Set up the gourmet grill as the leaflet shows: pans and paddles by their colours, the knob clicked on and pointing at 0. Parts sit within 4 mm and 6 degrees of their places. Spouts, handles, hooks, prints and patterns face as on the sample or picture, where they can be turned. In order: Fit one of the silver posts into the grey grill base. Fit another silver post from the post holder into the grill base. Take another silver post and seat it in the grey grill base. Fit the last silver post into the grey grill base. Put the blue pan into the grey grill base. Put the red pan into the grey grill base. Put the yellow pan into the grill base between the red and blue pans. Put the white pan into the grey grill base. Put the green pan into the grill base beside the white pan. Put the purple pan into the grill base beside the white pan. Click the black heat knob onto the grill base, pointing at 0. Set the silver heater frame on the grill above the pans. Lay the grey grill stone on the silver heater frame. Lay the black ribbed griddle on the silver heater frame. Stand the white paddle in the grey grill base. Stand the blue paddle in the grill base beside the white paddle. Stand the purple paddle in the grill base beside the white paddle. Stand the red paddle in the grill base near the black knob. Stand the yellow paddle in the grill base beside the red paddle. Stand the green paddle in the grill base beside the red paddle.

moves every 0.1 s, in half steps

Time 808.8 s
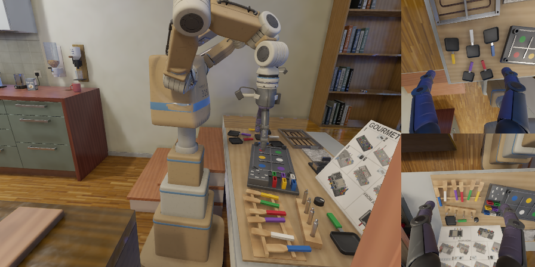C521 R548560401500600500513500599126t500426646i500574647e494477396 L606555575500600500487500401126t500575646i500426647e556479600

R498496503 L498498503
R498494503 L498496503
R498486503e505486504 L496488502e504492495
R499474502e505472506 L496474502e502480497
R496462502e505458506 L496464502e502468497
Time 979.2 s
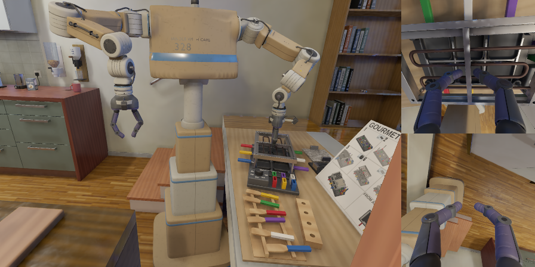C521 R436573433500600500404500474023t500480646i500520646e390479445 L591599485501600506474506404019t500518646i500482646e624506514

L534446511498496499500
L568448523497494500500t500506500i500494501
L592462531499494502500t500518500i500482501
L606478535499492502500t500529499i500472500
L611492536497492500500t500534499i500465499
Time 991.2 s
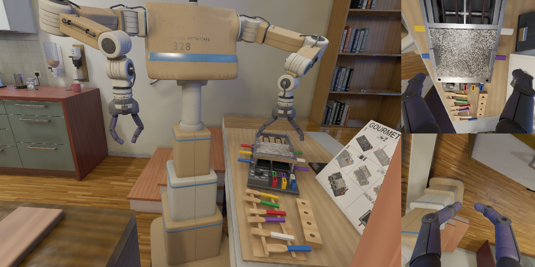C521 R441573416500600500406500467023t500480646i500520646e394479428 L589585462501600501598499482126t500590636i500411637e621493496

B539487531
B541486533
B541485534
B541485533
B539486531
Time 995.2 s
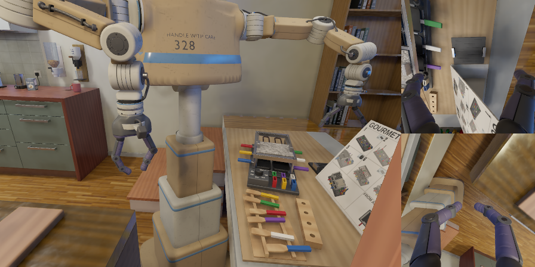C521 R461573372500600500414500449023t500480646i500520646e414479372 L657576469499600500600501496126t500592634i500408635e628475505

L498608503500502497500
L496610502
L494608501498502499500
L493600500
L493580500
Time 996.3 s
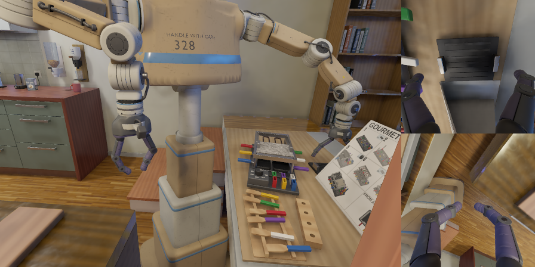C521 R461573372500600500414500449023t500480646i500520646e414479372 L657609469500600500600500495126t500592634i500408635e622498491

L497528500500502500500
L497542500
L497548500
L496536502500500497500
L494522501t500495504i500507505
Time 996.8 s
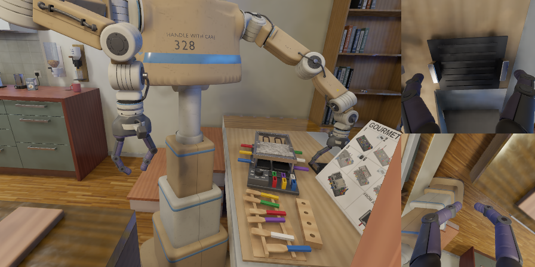C521 R461573372500600500414500449023t500480646i500520646e414479372 L657620469500600500600500494126t500592634i500408635e614512484

L498508503t500489508i500513509
Lt500489508i500513508
L496496502t500489507i500511506
Lt500496501i500509503
Lt500487504i500525508
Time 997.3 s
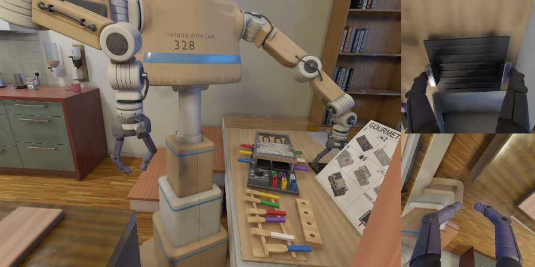C521 R461573372500600500414500449023t500480646i500520646e414479372 L657621469501600500600499494126t500583641i500417642e612515484

Lt500477507i500541509
Lt500476508i500540509
Lt500475508i500540509
L498492503
L498484503
L498466503t500476508
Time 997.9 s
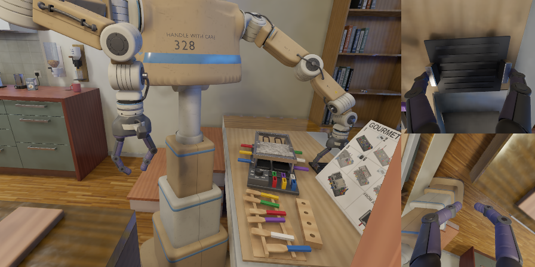C521 R461573372500600500414500449023t500480646i500520646e414479372 L657620469501600500600499494126t500582641i500420642e613513484

L497442500
L494418501500504500500
L492404501500506500500
L485398506499506502500
L476402512500506503500
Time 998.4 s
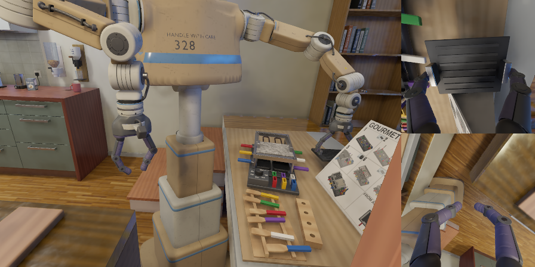C521 R461573372500600500414500449023t500480646i500520646e413479372 L655599469501600499600499490126t500582641i500421642e626491497

L462412521
L443426530502504501500
L428444539502506501500
L419462541500506503500
L414478545500506503500
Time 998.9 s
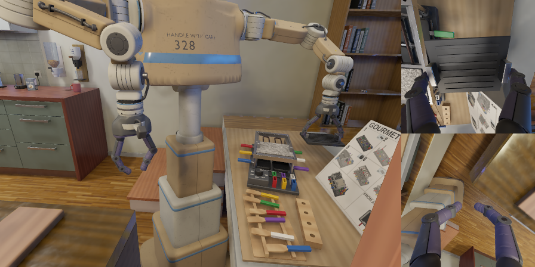C521 R461573372500600500414500449023t500480646i500520646e413479372 L639585478501600500599499486126t500582641i500421642e627480517

L414490545499506502500
L411496545499506502500
L411496545500506503500
L414496545502506501500
L414496545502506501500
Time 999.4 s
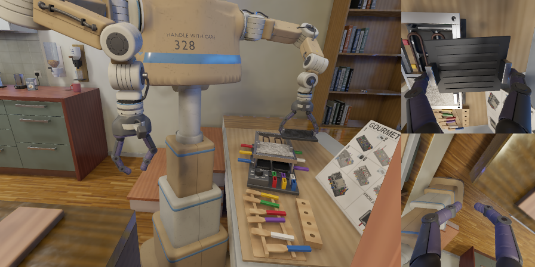C521 R461573372500600500414500449023t500480646i500520646e414479372 L617585490501600500598499480126t500582641i500421642e624479530

L414498545
L412500547500504503500
L419506544499506502500
L432512537499506502500
L450514527
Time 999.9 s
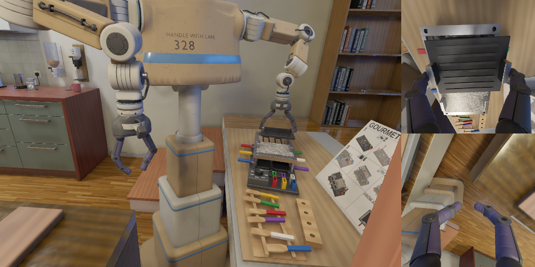C521 R461573372500600500414500449023t500480646i500520646e414479371 L597588500501600500597499476126t500582641i500421642e622480534

L472514514502502501500
L485512506
L493506502
hold
L499496502
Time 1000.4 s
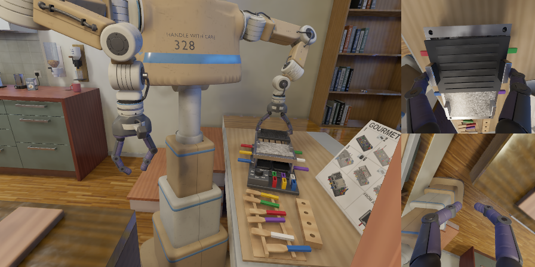C521 R461573372500600500414500449023t500480646i500520646e414479371 L595591501500600501597500475126t500582641i500421642e623482532

hold
hold
hold
hold
L496502502498502499500
L496506502498504499500
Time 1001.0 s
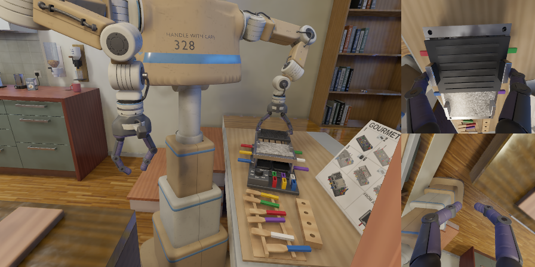C521 R461573372500600500414500449023t500480646i500520646e414479371 L595591501500600500597500475126t500582641i500421642e623482531

L498508503
L498508503
L496510502
L497510500
L497508500
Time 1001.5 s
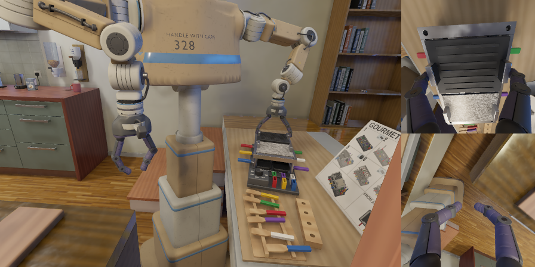C521 R461573372500600500414500449023t500480646i500520646e414479371 L595595501500600500596500473126t500582641i500421642e623484529

L497506500
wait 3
L499500502t500482506i500530508
L499498502t500494503i500510504
L498496503t500501499i500499499
Lt500503498i500497498
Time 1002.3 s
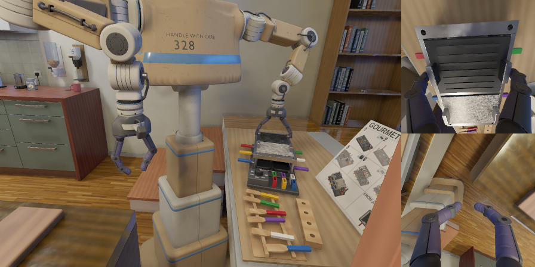C521 R461573372500600500414500449023t500480646i500520646e414479371 L595596501500600500596500473126t500584640i500419642e624484528

Lt500504497i500495497
Lt500508494i500491494
L497496500t500506496i500493496
Lt500502498i500497498
L499494502t500499501i500499500
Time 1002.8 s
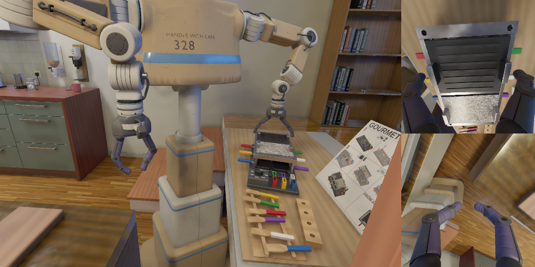C521 R461573372500600500414500449023t500480646i500520646e414479371 L595596501500600500596500473126t500591635i500411636e623484529

L499478502
L499460502
L498452503
L498456503
L499470502
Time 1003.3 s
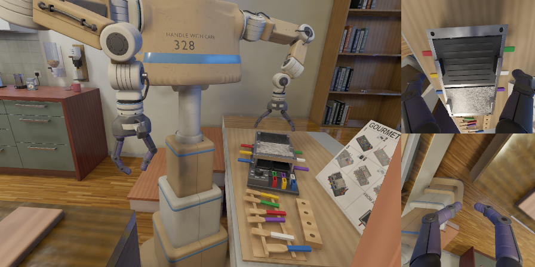C521 R461573372500600500414500449023t500480646i500520646e414479371 L595587501500600500596499473126t500590636i500410637e621480535

hold
hold
hold
hold
L496498502
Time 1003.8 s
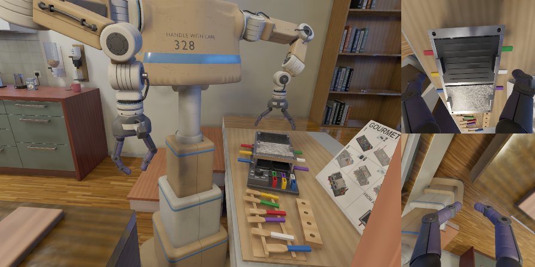C521 R461573372500600500414500449023t500480646i500520646e414479371 L595586501500600500596500473126t500590636i500410637e621479535

B500500503
B499499509
B498498517
B498498524
B498498530
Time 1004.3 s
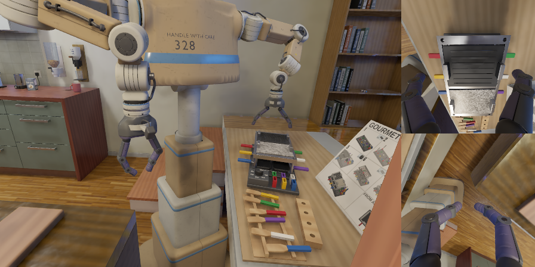C521 R466573371500600500417500444023t500480646i500520646e418479368 L592586507500600500598500479126t500590636i500410637e618479541

B497497537
B496496543
B495495550
B495495556
B495495561
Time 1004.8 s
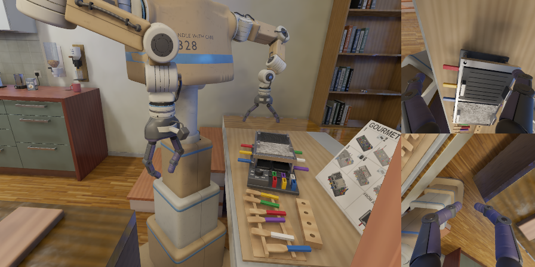C521 R482573369500600500428500431023t500480646i500520646e434479359 L582586526501600500600499497126t500590636i500410637e603479563

B495494564
B494493569
B493493576
B493493577
B493493580
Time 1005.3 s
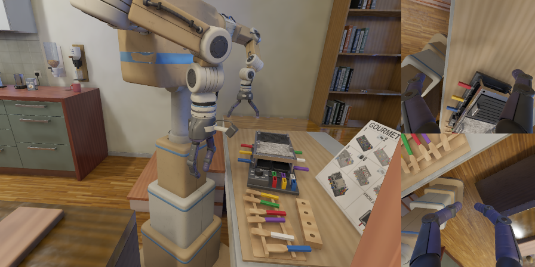C521 R507573372500600500449500414023t500480646i500520646e462479349 L562586550500600500597500523126t500590636i500410637e572479590

B493493582
B493492585
B493492587
B493492588
B493492587
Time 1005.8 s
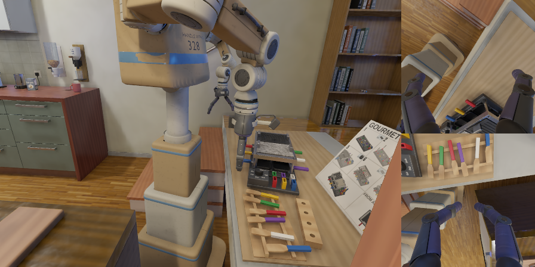C521 R534573384500600500478500402023t500480646i500520646e498479348 L531586570500600500585500552126t500590636i500410637e529479611

B493492586
B492492586
B493492583
B493492581
B493493581
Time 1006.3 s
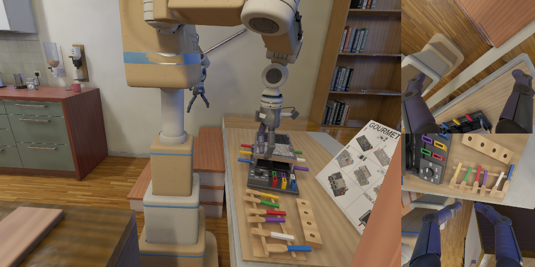C521 R555573402500600500509500400023t500480646i500520646e532479358 L496586579500600500565500576126t500590636i500410637e481479618

B493493578
B494493572
B494493569
B495494563
B495495558
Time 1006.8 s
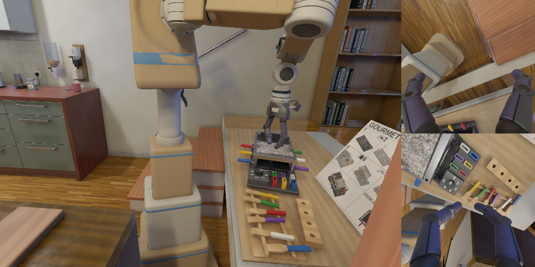C521 R568573422500600500534500406023t500480646i500520646e558479374 L465586578500600500544499590126t500590636i500410637e440479611

B495496552
B496496547
B497496541
B497497534
B497498529
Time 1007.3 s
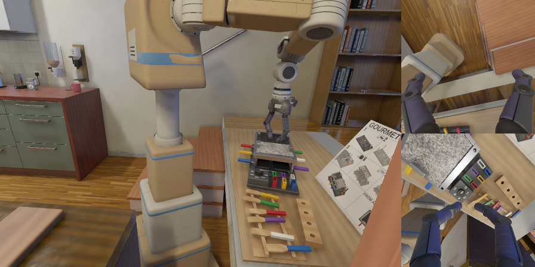C521 R573573436500600500548500412023t500480646i500520646e571479388 L448586574500600500530500595126t500590636i500410637e416479602

B498498522
B499498514
B499499506
hold
hold
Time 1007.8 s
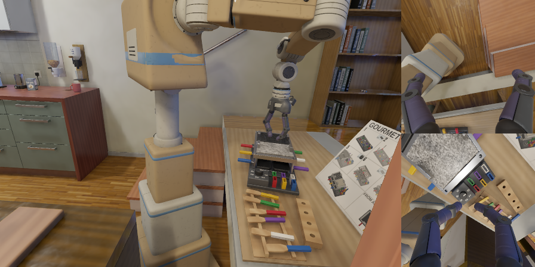C521 R573573439500600500551500414023t500480646i500520646e574479392 L444586572500600500526500596126t500590636i500410637e410479599

hold
R497506480499506502500t500501500i500499500
R496518459498512503500t500504499i500494498
R495532431497518508500t500502500i500498500
R493544410497526510500t500499500i500501500
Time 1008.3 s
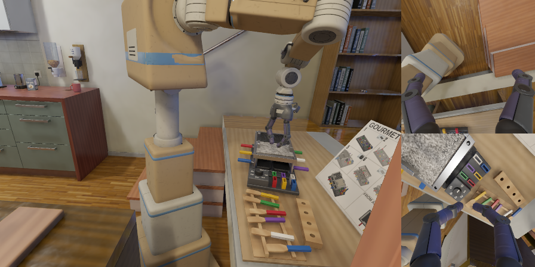C521 R573578429496600498542500409017t500482646i500517646e572481386 L444586573500600500526500596126t500590636i500410637e410479599

R494550398497530510500i500502501
R492552394496530512500
R492552394496530512500
R493550397497530510500
R492550394499532512500
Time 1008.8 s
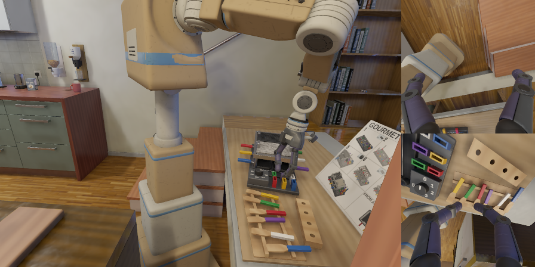C521 R571593401484599498515500401021t500480646i500518646e564487369 L444586572500600500526500596126t500590636i500410637e410479599

R493550397499530512500
R493550397499530512500
R494550398499530512500
R494550398502530511500
R493548402502528511500
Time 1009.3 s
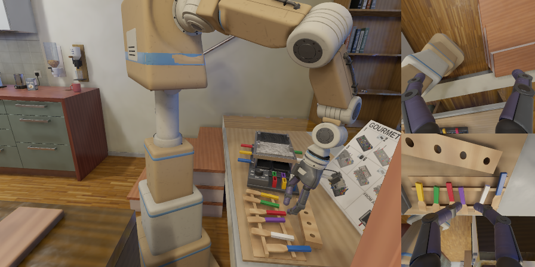C521 R569607374473596504487500401021t500480646i500518646e558492363 L444586572500600500526500596126t500590636i500410637e410479599

R493536420501522508500
R496522449499514504500
R498510473499508502500
R497502490
hold
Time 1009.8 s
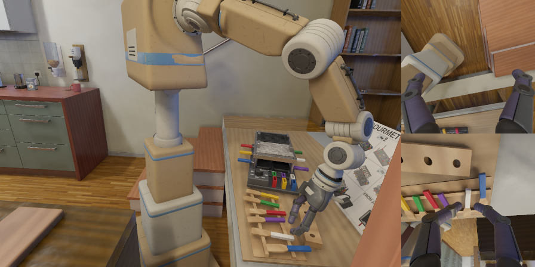C521 R569611365470595507478500402021t500480646i500518646e557498365 L444586572500600501526499596126t500590636i500410637e410479599

hold
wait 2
R499498502
R499500504
hold
hold
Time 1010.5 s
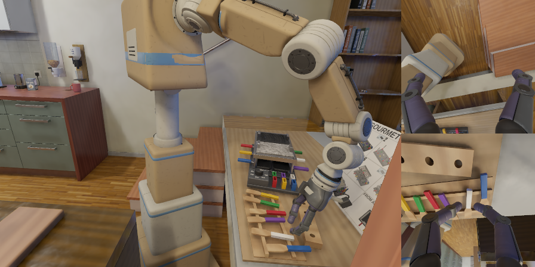C521 R569612366470595506478500402021t500480646i500518646e558499366 L444586572500600501526499596126t500590636i500410637e410480599

hold
R498508499
R498520499501500498500
R498530499
R498534499
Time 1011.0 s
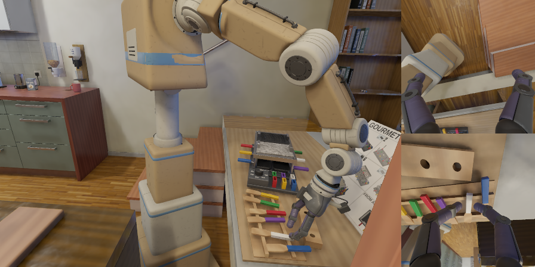C521 R569617366470595507478500402021t500480646i500518646e558502368 L444586572500600501526499596126t500590636i500410637e410479599

R498528499
R500518500t500504500i500496500
R497510500
Rt500504500i500495500
Rt500504500i500496500
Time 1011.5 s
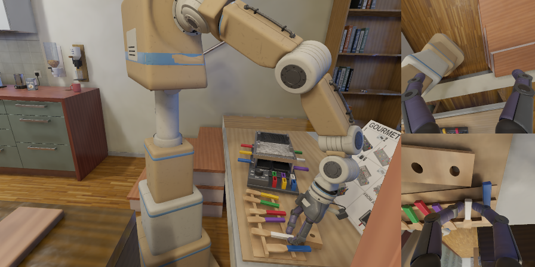C521 R569621365470595507478500402013t500485646i500515646e557507372 L444586572500600501526499596126t500590636i500410637e410479599

Rt500504500i500496500
Rt500504500i500496500
Rt500507497i500487495
R499498502t500516492i500475487
R499482502t500520489i500469482
R498462499500502497500t500514493i500478489
